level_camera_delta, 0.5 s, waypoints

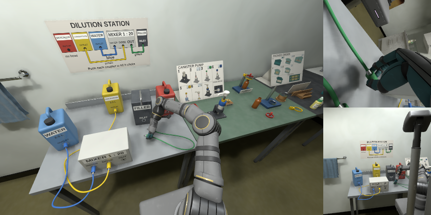R -76 622 457, -39 92 -1, -18 -9 -98, 12, tips 12 24 104, 21 49 106, 6 49 105. Base. Camera 658, 0 65 76, 100 0 0

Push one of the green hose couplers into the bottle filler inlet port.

R502489496502539502488t501513496i498493498m499495498 B499499500
